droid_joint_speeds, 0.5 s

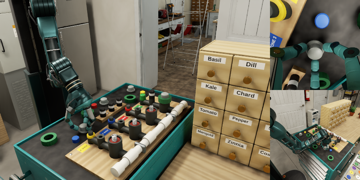R joints 13 19 106 19 -89 156, 516 -63 17, 0 -1 -100, -95 -30 0, 39, tips 0 -28 152, 24 14 153, -24 14 152. Torso joints 774. Base. Camera 1226 -330 504, -73 54 -42, 61 79 -4

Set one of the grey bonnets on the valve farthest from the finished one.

[0.00, 0.00, 0.00, 0.00, 0.00, 0.00, 0.89, 0.000, 0.010, 0.000, -0.011, -0.006, 0.000, 0.009, -0.005, 0.000, 0.000, 0.000, 0.000, 0.000]
